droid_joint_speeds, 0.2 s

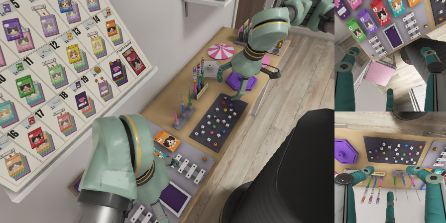R joints 82 44 -72 131 -145 126 154, 429 -182 207, 25 1 -97, 42 90 11, 81, tips 0 -49 147, 42 25 146, -42 24 147. L joints 108 55 -96 118 -114 114 -66, 420 269 257, 0 0 -100, 0 -100 0, 142, tips 0 82 147, 71 -41 147, -71 -41 147. Torso joints 343. Camera 282 303 699, 45 -42 -79, -79 -59 -14

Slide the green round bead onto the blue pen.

[-0.08, -0.17, -0.22, -0.18, 0.01, -0.21, -0.48, 0.58, 0.000, 0.022, 0.000, -0.013, -0.010, 0.000, 0.018, -0.010, 0.000, 0.00, 0.00, 0.00, 0.00, 0.00, 0.00, 0.00, 0.00, 0.000, 0.000, 0.000, 0.000, 0.000, 0.000, 0.000, 0.000, 0.000, 0.000]
